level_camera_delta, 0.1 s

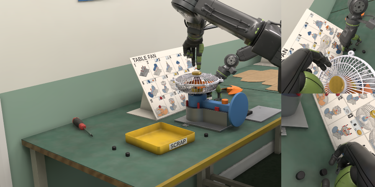R 305 540 1841, 0 100 0, -100 0 -3, 18, tips 17 23 107, 17 69 107, 7 44 65, -10 42 57, -22 40 52. L 220 314 1647, 0 100 1, 2 1 -100, 62, tips 15 -9 125, 24 -85 126, 6 -85 126, -10 -40 66, -22 -39 59. Base. Camera 557, -1 25 97, 100 5 0

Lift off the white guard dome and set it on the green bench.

R526463502500510500511t499493500i499508500m500500506r500499505l501499504 L500500500500500500495t500497500i500502500m500504500r500500500l500500500 B500500500
